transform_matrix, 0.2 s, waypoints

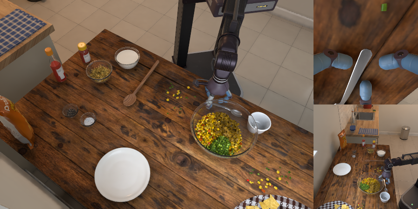R 633 -278 3, 4 -1 -100, -70 71 -3, 41, tips 0 -29 133, 25 14 132, -24 14 132. Camera 1195 -646 916, -54 11 -83, 19 98 1
matrix: -0.714 -0.700 0.035 0.633 -0.700 0.714 -0.006 -0.278 -0.021 -0.029 -0.999 0.003; gripper: 0.041; thumb: 0.000 -0.029 0.133; index: 0.025 0.014 0.132; middle: -0.024 0.014 0.132

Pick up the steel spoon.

matrix: -0.713 -0.700 0.035 0.633 -0.700 0.714 -0.006 -0.278 -0.021 -0.029 -0.999 -0.002; thumb: 0.000 -0.029 0.132; middle: -0.025 0.014 0.132
